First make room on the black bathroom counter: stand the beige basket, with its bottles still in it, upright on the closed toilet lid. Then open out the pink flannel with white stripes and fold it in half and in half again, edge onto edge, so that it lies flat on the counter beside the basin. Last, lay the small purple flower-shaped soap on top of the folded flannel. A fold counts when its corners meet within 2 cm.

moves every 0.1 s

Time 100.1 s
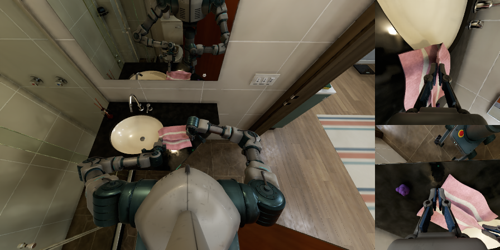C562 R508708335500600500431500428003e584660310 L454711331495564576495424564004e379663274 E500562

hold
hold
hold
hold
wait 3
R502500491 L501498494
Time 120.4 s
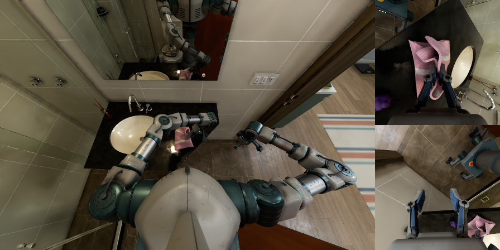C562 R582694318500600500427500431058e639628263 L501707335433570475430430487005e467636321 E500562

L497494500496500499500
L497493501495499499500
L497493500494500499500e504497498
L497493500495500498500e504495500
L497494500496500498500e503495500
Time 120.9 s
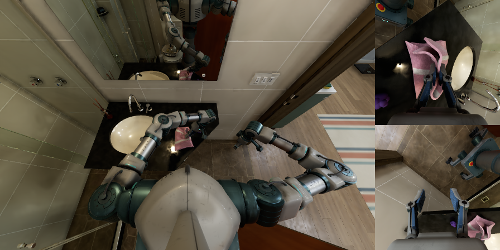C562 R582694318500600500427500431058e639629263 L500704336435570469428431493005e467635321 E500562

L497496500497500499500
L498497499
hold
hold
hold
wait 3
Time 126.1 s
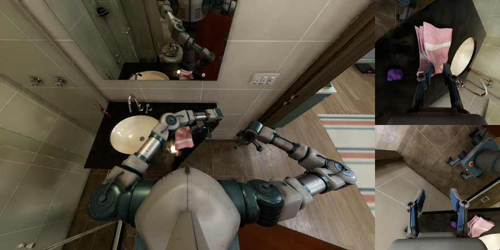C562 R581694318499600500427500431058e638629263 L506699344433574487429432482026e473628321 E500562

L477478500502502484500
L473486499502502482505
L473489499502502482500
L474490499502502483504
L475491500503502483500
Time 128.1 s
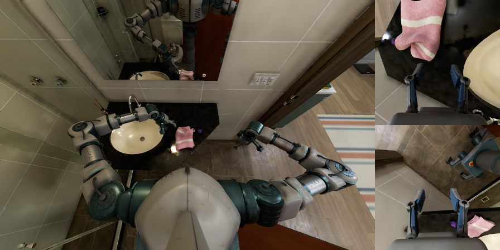C562 R583694318500600500427500431058e640628262 L470699351534594504407534490061e385627306 E500562

hold
hold
L503501499500504501500
L508504501501509501500
L512507502501513502500
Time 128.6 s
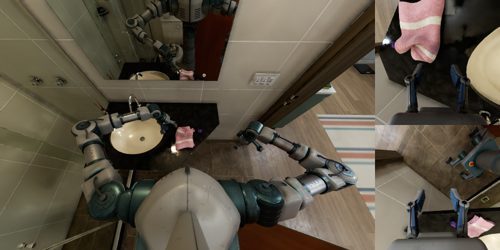C562 R583694318500600500427500431058e640628263 L472701352533594501406533498061e388628308 E500562

L513509503500515503500
L515510503500516503500
L515509502501516502500
L514509503501516502500
L513510503501516503500
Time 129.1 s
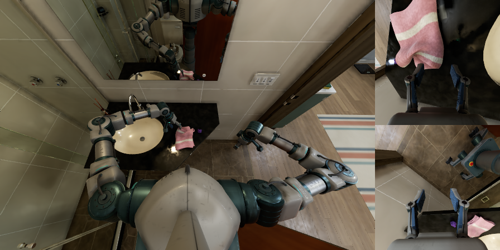C562 R583694318500600500427500431058e640628262 L480707354527596492408528528061e399631315 E500562

L512514501501514502500
L510517500501511501500e519506508
L507517499501507501500e516507506
L504514498
L502508497500501500500
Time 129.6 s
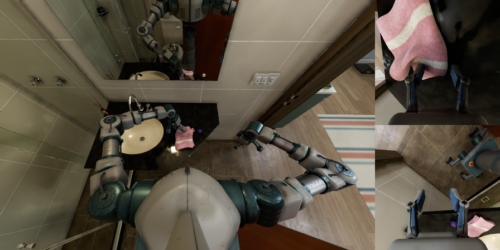C562 R582694318500600500427500431058e640628262 L485716354523597489413526541061e408635319 E500562

hold
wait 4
L499498500
hold
hold
hold
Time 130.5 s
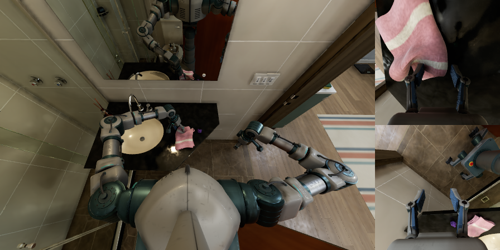C562 R583694318500600500427500431058e640628262 L485716354523597489413526542061e408635319 E500562

L498500499500500500495
L497500498500500500489
L497500498
L497500499
L498500499
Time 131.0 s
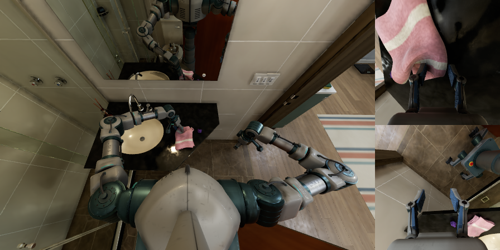C562 R583694318500600500427500431058e640628262 L484716354523597489413526542050e408636318 E500562

hold
L499499499500500500460
L499499499500500500460
L499499499500500500460
L499498499501500500490
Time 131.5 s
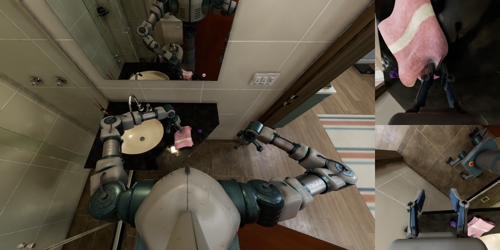C562 R583694318500600500427500431058e640628263 L484716354523597489413526542014e408636319 E500562

L498499499501500500493
L499500499500500500491
L499500499500500500492
L499499499500500500494
L498500499500500500494
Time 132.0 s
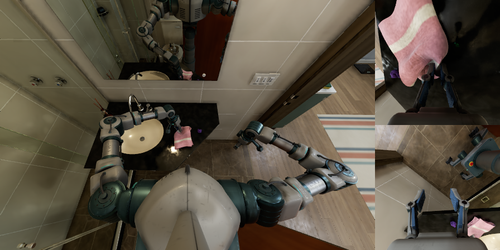C562 R582694318500600500427500431058e640628263 L484716354523597489413526542012e407636319 E500562

L498500499500500500494
hold
L499500499500500500495
L499500499500500500495
L499500499500500500495
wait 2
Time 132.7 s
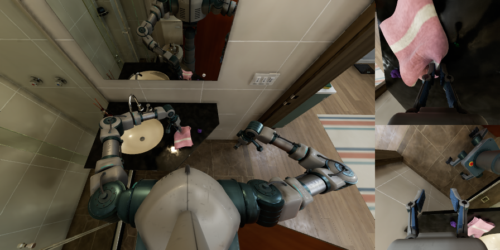C562 R582694318500600500427500431058e640628263 L484716354524596488413526542010e407636318 E500562

L498499500500498499500
L497497501499495497500
L496496501499494495500
L496495501498494495500
L496495501498494495500
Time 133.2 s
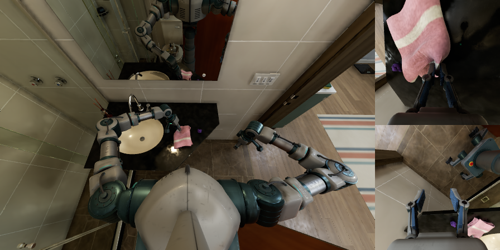C562 R582694318500600500427500431058e640628263 L483714355531594488412533533009e404637317 E500562

L497495502499495495500
L496496501499494494500
L495498500498494494500
L495499500499494493500
L494499501499494493500
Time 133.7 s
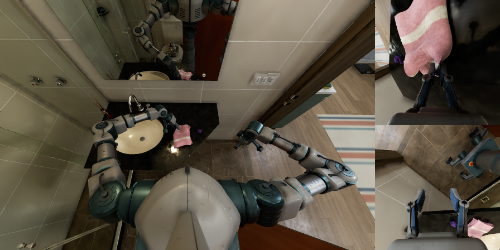C562 R583694318500600500427500431058e640628262 L481714356543590490413544523009e399639313 E500562

L495500501499494493500
L495500501499493493500
L495500501499493492500
L494500501499494492500
L494500501500494493500
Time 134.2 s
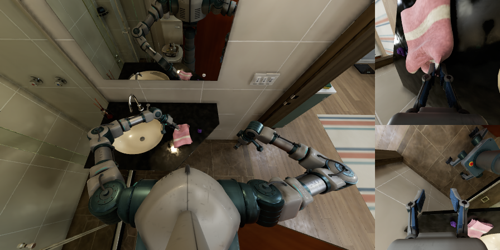C562 R583694318500600500427500431058e640628262 L479715357555583494418555512009e394642308 E500562

L494499501500494493500
L495499500499494493500
L495500500499494493500
L495500501499494492500e494505492
L494500501499494492500
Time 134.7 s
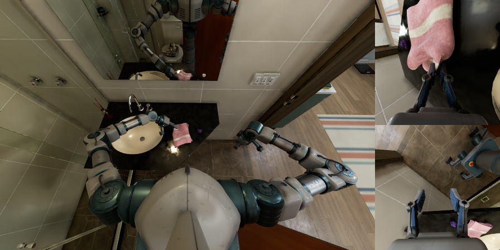C562 R583694318500600500427500431058e640628262 L477715358566575499425566502009e389645303 E500562

L494499501499494493500
L496499500499495494500
L497499499500497497500
hold
hold
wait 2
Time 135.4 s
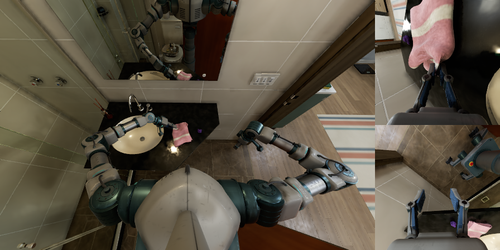C562 R583694318500600500427500431058e640628262 L475715358570571503429570497009e387647300 E500562

hold
R489498507498502503500
R477498517495503506497
R467498525493505509497
R461498530492506512500
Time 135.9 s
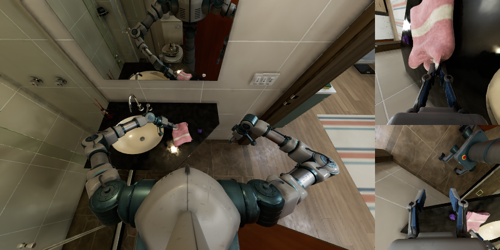C562 R572694327488599492424486436055e636635272 L475715358570571503429570497009e387647300 E500562

R458498531492506512500e476520538
R458497530492506512500
R458497530492506512500
R459498530492507513497
R459498531492507513500
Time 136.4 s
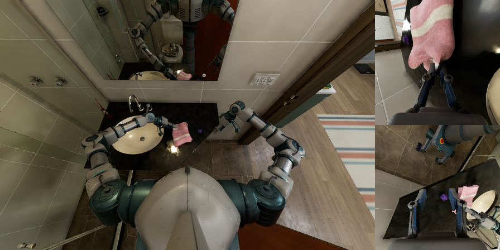C562 R550694344464591478424458450052e621645291 L475716358570571503429570497009e387647300 E500562

R459498531493506512500
R459498530493506512500
R459500528493507512500
R460505524494507511500
R462509520496506510497
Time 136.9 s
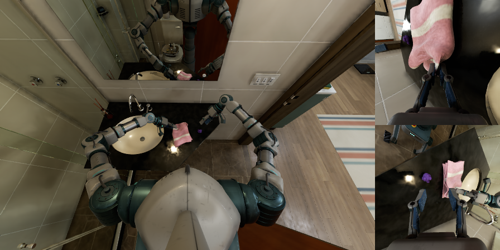C562 R527695360442576471432435466052e601653305 L475716358570571503429570497009e387647299 E500562

R465513516497505509500
R466515513497505509500
R467517510497505508500
R469518509498505507500e471509507
R475516507499504506500e475506506
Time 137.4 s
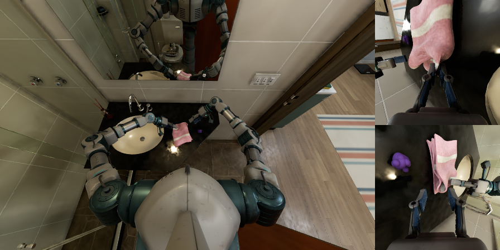C562 R509704367429564471440423476049e584659310 L476715358570571503429570497009e387647299 E500562

R481512506499504505500
R490506502 L501498499
R498501499
hold
hold
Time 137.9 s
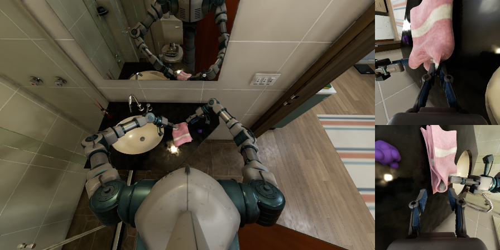C562 R505706368426562472442421479049e579660311 L476715358570571503429570497009e388647299 E500562

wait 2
R501498499
R502498499
hold
R501498499
hold
R499498498
R495498495
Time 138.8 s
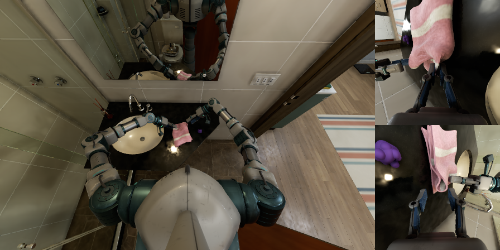C562 R505706368426562473442421479049e579660311 L476715358570571503429570497009e388647299 E500562

R490500492
R488503492
R488506493
R490507494
R492507496
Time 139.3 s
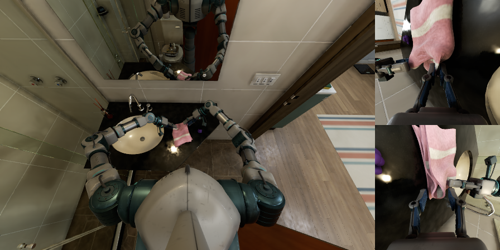C562 R499709365426562472442421479049e577663310 L476715358570571503429570497009e388647299 E500562

R495503497
hold
hold
R502498499500500500460
R501498499500500500460
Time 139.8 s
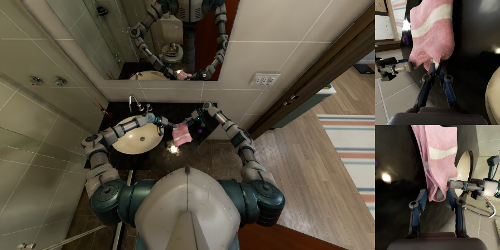C562 R497710365426562473442421479046e576663310 L476715358570571503429570497009e388647299 E500562

R501498499500500500460
R501498498500500500490
R501498498500500500494
R501499499500500500494
R501499499500500500490
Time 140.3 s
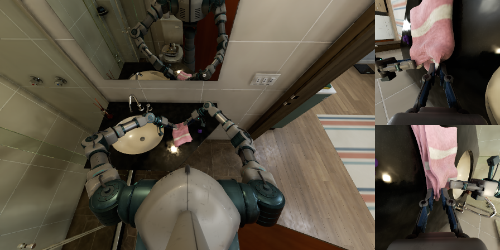C562 R497710365426562472442421479011e576663310 L476715358570571503429570497009e388647299 E500562

R501498499500500500494
hold
R501498499501500501494
hold
R502498498500500500500
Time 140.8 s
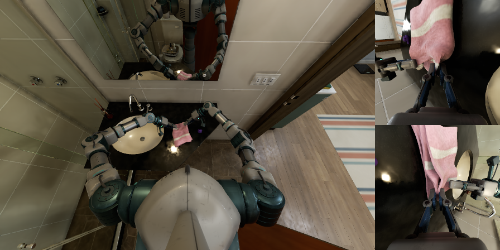C562 R497710365426561473443421478005e576663310 L476715358570571503429570497009e388647299 E500562

hold
R501499499500500500490
hold
R501498499
hold
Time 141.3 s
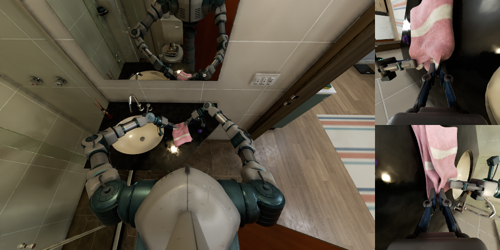C562 R497710365426561472443421478005e576663310 L476715358570571503429570497009e388647299 E500562

hold
R502497501499501503500
R504496503498501505500
R504495503498501506500
R504495504498501507500
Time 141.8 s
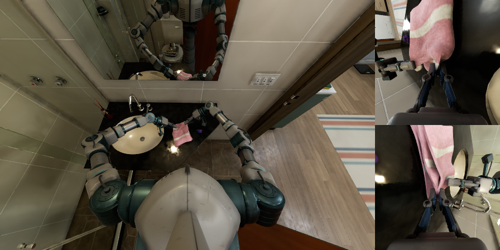C562 R498709366421555472448417481005e575664310 L476715358571571503429571497009e388647299 E500562

R505495504497501507500
R504495504497501507500
R503496504498501506500
R502498504498501506500
R501498504498501506500
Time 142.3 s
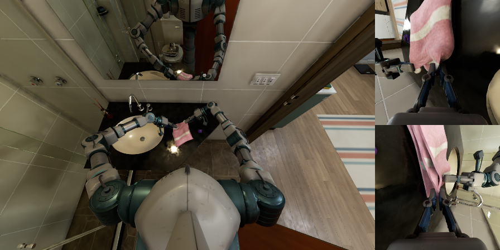C562 R498709369415544470459410486005e570663311 L476715358571571504430571497009e388647299 E500562

R501498504498501506500
R501497505499501506500
R502497503499501505500
R502497501499501503500
hold
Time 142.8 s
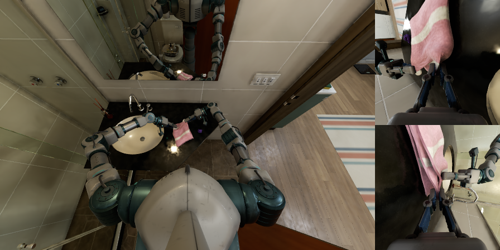C562 R498709371412536470466407489005e562660313 L476715358571570504430571497009e388647299 E500562

hold
hold
R501496498 L500500497500501501510
R499496497500500501500 L500500497500501500524
R498496496
R496496495500499500500 L500498499
